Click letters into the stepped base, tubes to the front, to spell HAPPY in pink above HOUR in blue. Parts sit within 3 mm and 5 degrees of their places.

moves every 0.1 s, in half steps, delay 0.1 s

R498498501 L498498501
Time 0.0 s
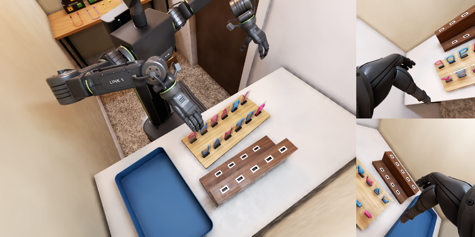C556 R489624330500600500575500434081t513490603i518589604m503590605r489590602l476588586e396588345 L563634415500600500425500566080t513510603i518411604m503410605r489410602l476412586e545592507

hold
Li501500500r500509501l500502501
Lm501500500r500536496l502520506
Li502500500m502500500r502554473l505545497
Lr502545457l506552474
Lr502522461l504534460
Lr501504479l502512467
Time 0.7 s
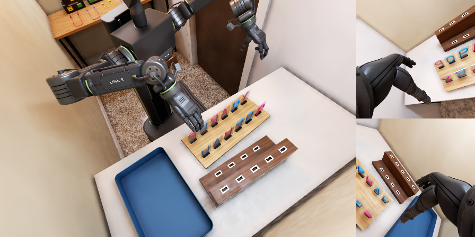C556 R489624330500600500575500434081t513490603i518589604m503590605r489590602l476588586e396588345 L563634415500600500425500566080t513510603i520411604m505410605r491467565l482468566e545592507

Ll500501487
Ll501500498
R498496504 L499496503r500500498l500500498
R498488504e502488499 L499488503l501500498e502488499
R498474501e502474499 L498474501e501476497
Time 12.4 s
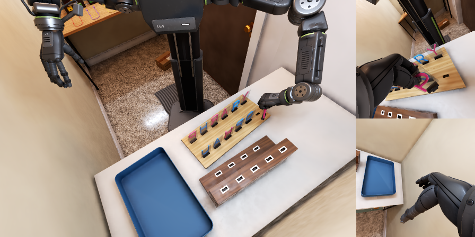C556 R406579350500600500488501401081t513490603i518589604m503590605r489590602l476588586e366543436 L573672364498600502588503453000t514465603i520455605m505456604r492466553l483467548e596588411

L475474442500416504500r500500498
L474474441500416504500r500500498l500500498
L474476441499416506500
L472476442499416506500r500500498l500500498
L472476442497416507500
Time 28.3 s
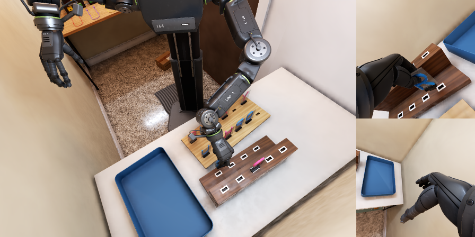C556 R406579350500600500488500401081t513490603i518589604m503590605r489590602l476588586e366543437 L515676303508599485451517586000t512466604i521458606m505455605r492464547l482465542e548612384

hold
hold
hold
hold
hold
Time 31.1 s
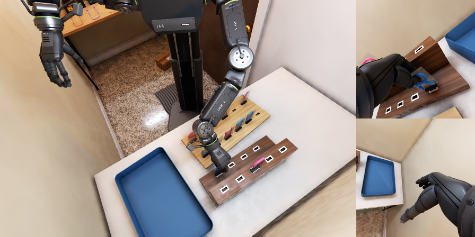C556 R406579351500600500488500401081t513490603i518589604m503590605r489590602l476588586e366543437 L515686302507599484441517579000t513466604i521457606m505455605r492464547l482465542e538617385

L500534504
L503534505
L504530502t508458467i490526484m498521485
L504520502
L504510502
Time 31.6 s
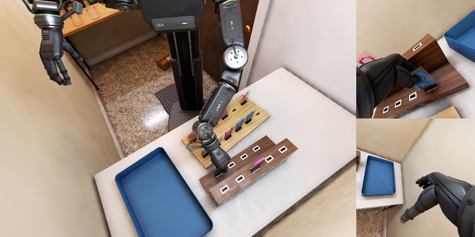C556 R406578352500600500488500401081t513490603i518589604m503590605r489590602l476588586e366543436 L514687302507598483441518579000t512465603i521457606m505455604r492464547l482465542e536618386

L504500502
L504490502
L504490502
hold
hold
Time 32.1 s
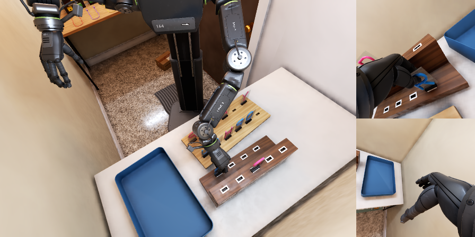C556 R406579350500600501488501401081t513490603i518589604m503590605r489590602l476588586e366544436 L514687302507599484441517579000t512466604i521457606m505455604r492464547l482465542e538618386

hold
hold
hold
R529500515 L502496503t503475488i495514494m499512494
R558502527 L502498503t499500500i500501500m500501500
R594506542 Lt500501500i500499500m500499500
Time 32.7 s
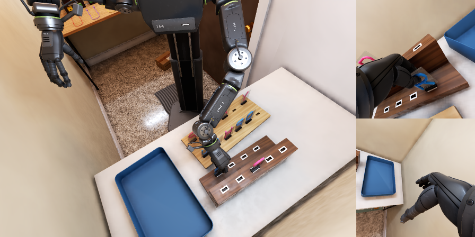C556 R409579352500600500488500401081t513490603i518589604m503590605r489590602l476588586e366543436 L514686302507598484441517579000t512467604i520456606m506454605r492464547l482465542e538618386

R617508549e536462479 L502500503t500501499i501499500m500498499
R630510554e547454472 Lt500501499i500498500m500498499
R633510555e558450468 L500496504t500502500i500498500m500498500
R632510558e564452463 L502472506t500508500i499488499m500492500r500501503l500501502
R632510558e575448466 L505448508t501513501i500484500m500487501l500502504
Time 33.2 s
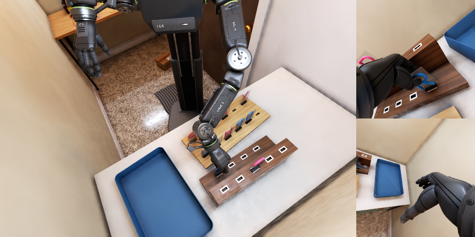C556 R432581361500600500488500401081t513490603i518589604m503590605r489590602l476588586e376533431 L514686302507598484441517579004t512470604i521454606m505451605r492464547l482465542e539617386

R632510558e593436474 L526434522t501516500i500482499m500482500r500502506l500501503e572470497
R634510557e603434479 L554440539501500502500t500512500i499488499m500488500l501501505
R634510557e609442477 L581456560504500502500t500507500m500494500r500500503
R631510556e607456474 L600476574507500503500i499498500r500500502
R619508552e601468476 L609488580507500503500r500500502
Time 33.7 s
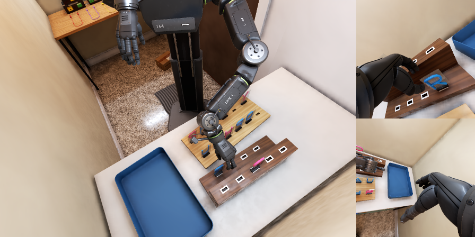C556 R460583373500600500488500401081t513490603i518589604m503590605r489590602l476588586e397521426 L523675308506599485441516579040t513487604i520435605m506434605r492466553l482467548e560612388

R599508543e587476480 L611494581508500502500l500500501
R562504529 L609496580508500502500l500500501
R529502515 L609496580509500503500
R504500507 L607498581509500503500
L607496581509500503500
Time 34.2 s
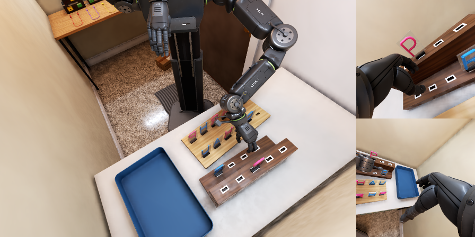C556 R476585380500600500488500401081t513490603i518589604m503590605r489590602l476588586e409517424 L546674325504599490441511580040t513487604i520434605m506434605r492466555l482467550e583607402

L607496581508500502500
L609496580508500502500
L609498580508500502500
L609498580509500503500
L606498579509500503500
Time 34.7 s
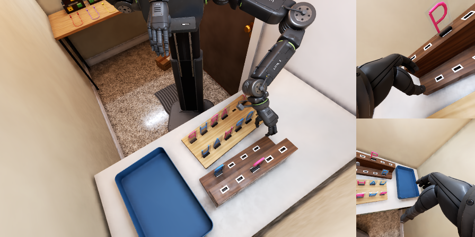C556 R476585380500600501488501401081t513490603i518589604m503590605r489590602l476588586e409517424 L569674342502600495441505580040t513487604i520434605m506434605r492466555l482467550e599598419

L606498579508500502500
L606500579506500501500
L603502579
L594504573503500501500
L579506561
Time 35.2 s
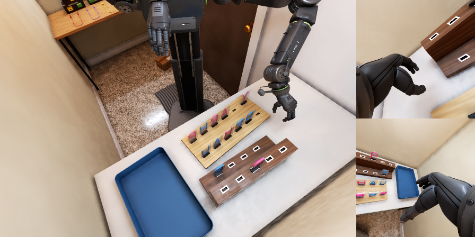C556 R476585380500600501488501401081t513490603i518589604m503590605r489590602l476588586e409517424 L592674358500600500441501581040t513487604i520434605m506434605r492466555l482467550e606587435

L551506539
L525504520
hold
hold
hold
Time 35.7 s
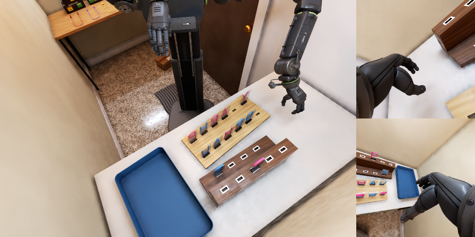C556 R476585379500600501488501401081t513490603i518589604m503590605r489590602l476588586e409517424 L601676364500600501441500581040t513487604i520434605m506434605r492466555l482467550e607584439

hold
hold
hold
R496498505 L496498500
hold
hold
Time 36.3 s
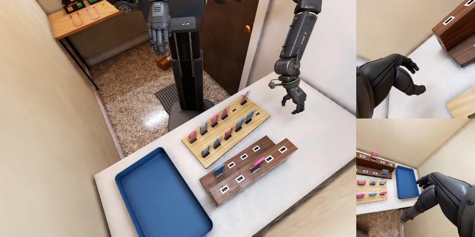C556 R476584380500600500488500401081t513490603i518589604m503590605r489590602l476588586e408517424 L600676364500600501441500581040t513487604i520434605m506434605r492466555l482467550e607584438

R496498505 L497498502
hold
R498498504
hold
B501498499
B504490499
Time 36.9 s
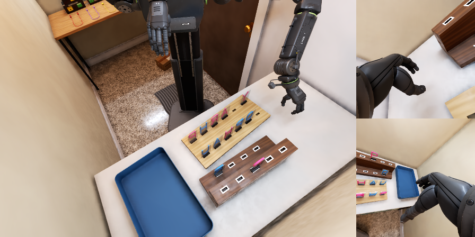C556 R476584380500600500488500401081t513490603i518589604m503590605r489590602l476588586e408517424 L600676364500600501441500581040t513487604i520434605m506434605r492466555l482467550e607584438

B508478499
B513465500
B516454499
B519446498
B522441498
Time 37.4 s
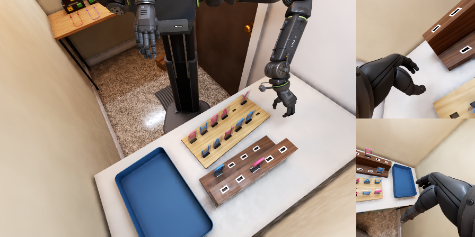C556 R459584376500600500487500401081t513490603i518589604m503590605r489590602l476588586e387518420 L584676360500600500441500581040t513487604i520434605m506434605r492466555l482467550e588584433

B523438498
B523436499
B522438499
B521442499
B519449498
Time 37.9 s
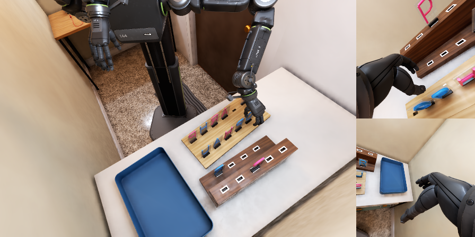C556 R425584368500600501487501401081t513490603i518589604m503590605r489590602l476588586e355517413 L550676352500600501442500581040t513487604i520434605m506434605r492466555l482467550e554584425

B516457498
B512467499
B507479500
B503491500
hold
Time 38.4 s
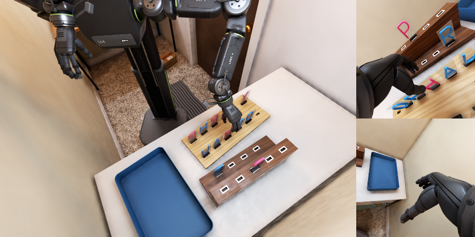C556 R405584364501600501487501401081t513490603i518589604m503590605r489590602l476588586e340517410 L530675347501600501442500581040t513487604i520434605m506434605r492466555l482467550e539584422

hold
hold
hold
hold
hold
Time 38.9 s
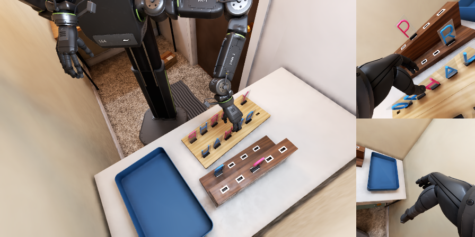C556 R407584365500600501487500401081t513490603i518589604m503590605r489590602l476588586e339517410 L531676347500600501442500581040t513487604i520434605m506434605r492466555l482467550e539584421

hold
hold
hold
hold
hold
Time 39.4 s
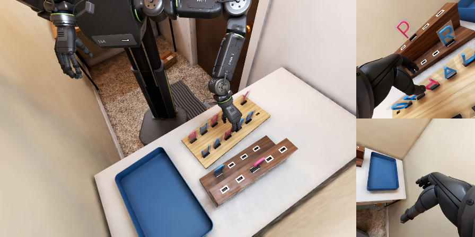C556 R407584365500600500487500401081t513490603i518589604m503590605r489590602l476588586e340517410 L531676348500600501442500581040t513487604i520434605m506434605r492466555l482467550e539584421

hold
L502500503
L508504505
L510514505
L508522505
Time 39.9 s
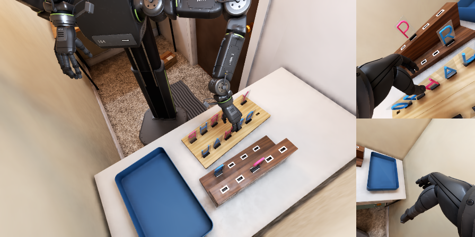C556 R407584365500600500487500401081t513490603i518589604m503590605r489590602l476588586e340517410 L532676348500600500442500581040t513487604i520434605m506434605r492466555l482467550e539584421

L503520505
hold
hold
hold
hold
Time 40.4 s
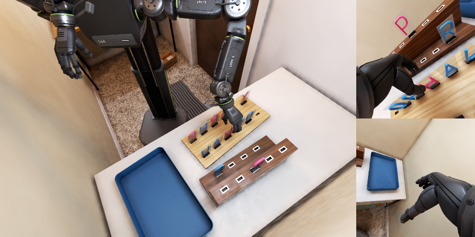C556 R407584365500600500487500401081t513490603i518589604m503590605r489590602l476588586e340517410 L532679348500600501442500581040t513487604i520434605m506434605r492466555l482467550e538585420

hold
L498518501t500497500i500503500m500503500
L498536501t500495500i500505500m500505500
L498550501t500495500i500505500m500505500
L498548501t500496500i500505500m500505500
L498536501t500496500i500505500m500505500
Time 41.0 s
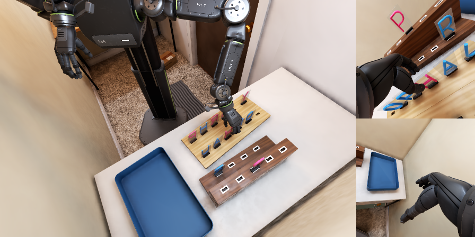C556 R407584365500600500487500401081t513490603i518589604m503590605r489590602l476588586e340517410 L533686348500600501442499581030t513483604i520440605m506439605r492466555l482467550e537589418

L498520501t500496500i500505500m500505500
Lt500496500i500505500m500505500
Lt500496500i500505500m500505500
Lt500496500i500505500m500505500
Lt500496500i500505500m500505500
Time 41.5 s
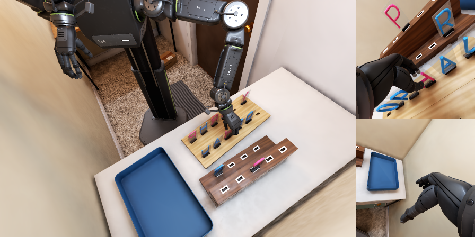C556 R407584365500600500487500401081t513490603i518589604m503590605r489590602l476588586e340517410 L533689348500600501442500581017t513477604i520447605m506447605r492466555l482467550e537591417

Lt500496500i500505500m500505500
Lt500496500i500505500m500505500
Lt500496500i500505500m500505500
L498494504t500495500i500506500m500505500
L498470504t500495500i500505500m500505500
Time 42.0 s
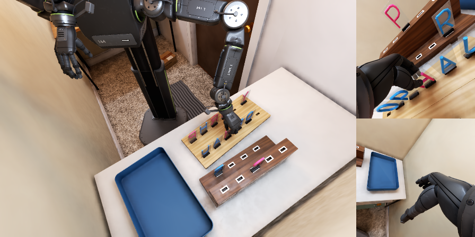C556 R407584365500600501487500401081t513490603i518589604m503590605r489590602l476588586e340517410 L533689348500600501442500581004t513471605i520455606m506454605r492466555l482467550e537591417

L502442499t500495500
L516410485497500499500t500491497i499506498m499504498
L534394468496502498500t503473487i496514493m498513492r500500498l500500498
L558394453493504497500t507459472i493522487m498520485
L575404442492508495500t508457467i493524485m497522483r500500497l501500498
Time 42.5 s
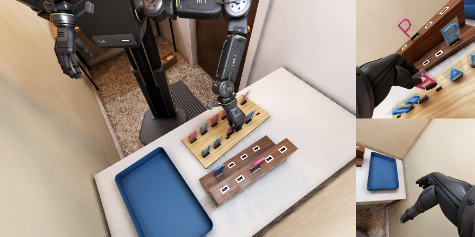C556 R406584365500600500487500401081t513490603i518589604m503590605r489590602l476588586e340517410 L539671342501600498443502582000t513467604i519457605m506457605r492466553l482467548e539583422

L590418437492508495500t508457467i493526484m497523483l501500498
L596428436491508494500t508458468r500500498
L604436436491508494500r500500498l500500498
L606442436491508494500r500500498l500500498
L611450436491508494500
